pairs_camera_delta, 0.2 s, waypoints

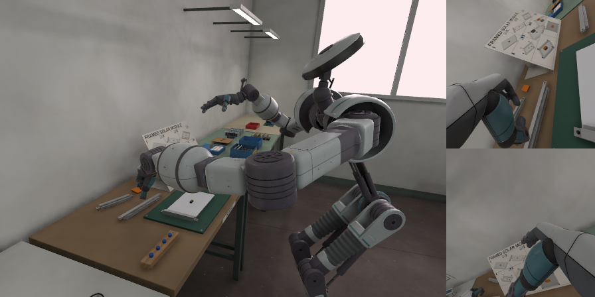R -53 -221 1414, -51 62 -60, -81 -12 57, 119, tips 21 -14 152, 30 130 154, 6 130 155. L -340 182 1049, -39 86 32, 35 46 -82, 16, tips 24 -33 133, 26 -84 135, 8 -54 93. Camera 1385, 4 -95 -30

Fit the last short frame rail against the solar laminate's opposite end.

R: position x=+0 y=+0 z=+0 | L: position x=-36 y=+0 z=+11 rotation rx=+2.1 ry=-7.6 rz=-3.2 grip=-1 thumb thumb_x=+0 thumb_y=+0 thumb_z=+0 middle middle_x=+0 middle_y=+0 middle_z=+0
